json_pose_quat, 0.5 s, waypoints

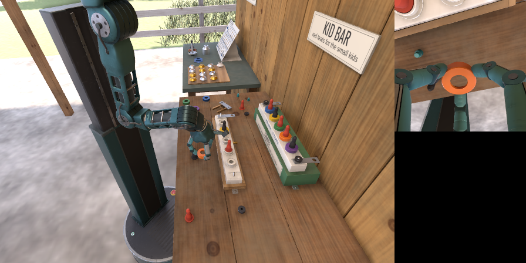R 287 122 108, 0 0 -100, -5 -100 0, 42, tips 0 -30 151, 23 13 151, -27 16 151. Base. Camera 681 -364 747, -51 58 -64, 78 62 -5
{"arm": {"position": [0.287, 0.122, 0.108], "rotation": [0.000, 1.000, -0.027, 0.001], "gripper": 0.042, "thumb": [0.000, -0.030, 0.151], "index": [0.023, 0.013, 0.151], "middle": [-0.027, 0.016, 0.151]}, "base": [0.000, 0.000, 0.000]}

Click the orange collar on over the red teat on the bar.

{"arm": {"position": [0.331, 0.215, 0.160], "rotation": [0.001, 0.999, -0.032, 0.001], "gripper": 0.027, "thumb": [0.000, 0.009, 0.128], "index": [-0.021, -0.012, 0.113], "middle": [0.019, -0.011, 0.114]}}
